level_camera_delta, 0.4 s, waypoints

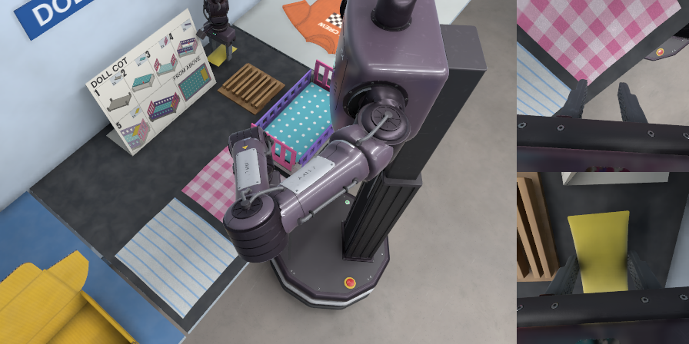R -135 1143 1198, 0 100 0, -81 0 58, 63. L 5 1065 539, 0 100 0, 100 0 7, 40. Base. Camera 1203, 0 86 51, 100 0 0

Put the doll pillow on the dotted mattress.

R500377500500500500489 L500500500500500500500 B500500500
